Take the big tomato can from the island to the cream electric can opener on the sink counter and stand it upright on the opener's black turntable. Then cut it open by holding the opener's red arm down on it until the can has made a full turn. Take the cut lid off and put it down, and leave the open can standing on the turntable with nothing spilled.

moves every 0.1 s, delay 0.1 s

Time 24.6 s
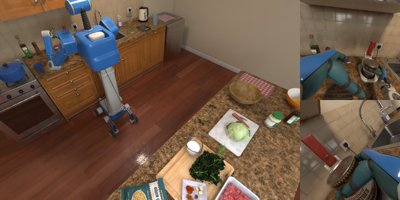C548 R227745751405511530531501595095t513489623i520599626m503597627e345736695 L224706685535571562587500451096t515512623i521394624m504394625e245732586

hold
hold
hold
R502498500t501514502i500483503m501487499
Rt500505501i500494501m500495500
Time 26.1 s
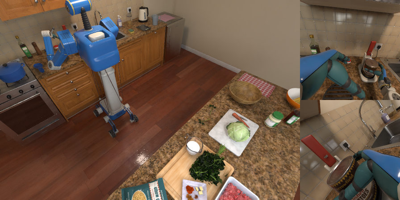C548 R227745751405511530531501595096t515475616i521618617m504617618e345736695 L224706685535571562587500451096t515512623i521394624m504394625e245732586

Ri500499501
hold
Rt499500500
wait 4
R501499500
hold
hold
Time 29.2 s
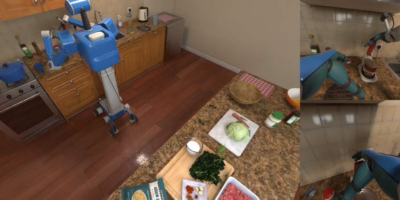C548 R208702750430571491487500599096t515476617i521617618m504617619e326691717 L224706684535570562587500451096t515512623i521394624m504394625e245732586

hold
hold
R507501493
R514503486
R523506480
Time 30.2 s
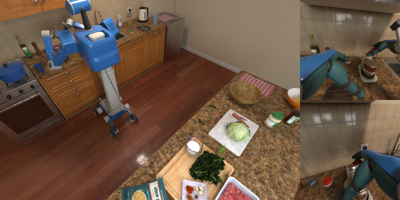C548 R223710736429570492488499599096t515476617i521617618m504618619e340710720 L224706685535571562587500451096t515512623i521394624m504394625e245732586

R518534483
R514535487
R509529492
R505522496
R502512498
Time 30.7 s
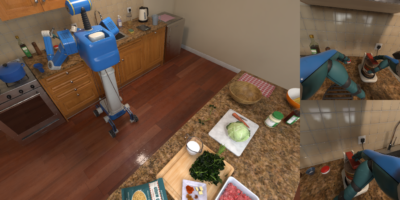C548 R230727729430570491488500599096t515476617i521617618m504618618e347720717 L224706685535571562587500451096t515512623i521394624m504394625e245732586

Rm500499501
hold
Rm498497501
Rm497497501
Rm497496501
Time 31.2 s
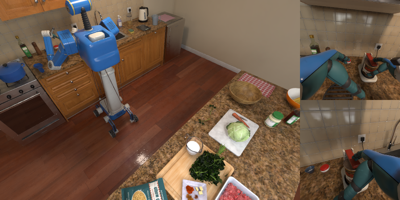C548 R230729729429570492488498599096t515476617i521617618m506619618e347721717 L224706684534571562587500451096t515512623i521394624m504394625e245732586

Rm496496502
hold
Rm496496502
hold
R501502501m496495502
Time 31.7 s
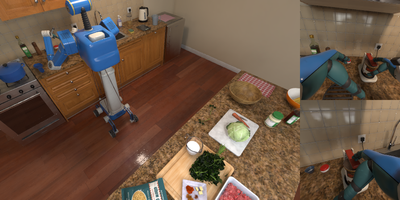C548 R230729729429570492488498599096t515476617i521617618m505619618e347721717 L224706684535571562587500451096t515512623i521394624m504394625e245732586

hold
Rm495495502
hold
hold
hold
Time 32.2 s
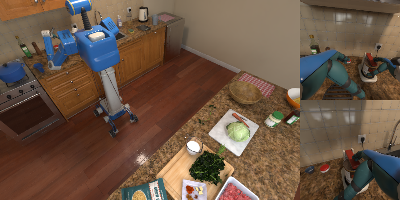C548 R230728729429570492487498599096t515476617i521617618m505618619e347720717 L224706684535571562587500451096t515512623i521394624m504394625e245732586

Rm495495501
Rm495494501
hold
hold
hold
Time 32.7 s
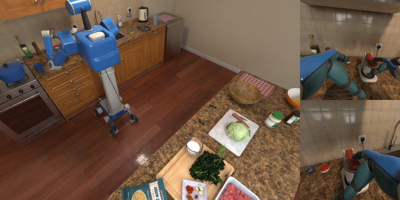C548 R230728729429570492487498599096t515476617i521617618m504618618e347720717 L224706684535571562587500451096t515512623i521394624m504394625e245732586

hold
Rm495494502
hold
hold
hold
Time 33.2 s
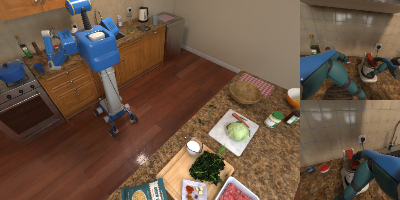C548 R230728729429570492487498599096t515477617i521617618m504618618e347720717 L224706684535571562587500451096t515512623i521394624m504394625e245732586

hold
Rm496494503
hold
hold
hold
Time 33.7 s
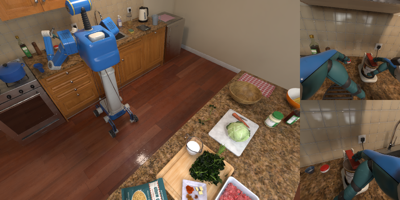C548 R230728729429570493487498599096t515477617i521617618m504618619e347720717 L224706684535571562587500451096t515512623i521394624m504394625e245732586

hold
hold
hold
Rm495493501
hold
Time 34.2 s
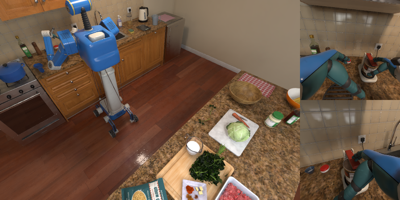C548 R230728729429570493487498599096t515477617i521617618m504618619e347720717 L224706684535571562587500451096t515512623i521394624m504394625e245732586

hold
hold
hold
R502503499497500499500m496494502
hold
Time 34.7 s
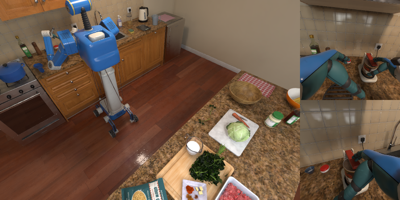C548 R230728729429570493487498599096t515477617i521617618m504617619e347720717 L224706684535571562587500451096t515512623i521394624m504394625e245732586

R501503500
hold
R501503500
hold
hold
